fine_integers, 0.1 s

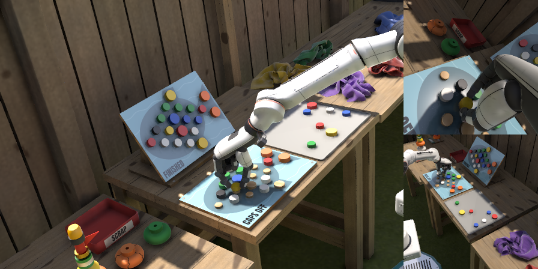R 508 544 864, 0 -1 -100, 76 65 0, 12, tips 21 43 176, 22 89 178, 9 64 89, -14 61 80, -31 59 72. Base. Camera -575 1289 1764, 75 -46 -47, -58 -80 -16
50802,54409,86426,13193,28444,-52,1201,2107,4308,17623,2168,8902,17753,947,6375,8891,-1439,6051,7952,-3115,5939,7210,0,0,0

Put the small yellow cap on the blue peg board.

50912,54421,85361,13202,28436,-10,0,2138,5325,17404,2302,7879,17483,944,6379,8886,-1473,6080,7948,-3039,5888,7257,12,-6,0
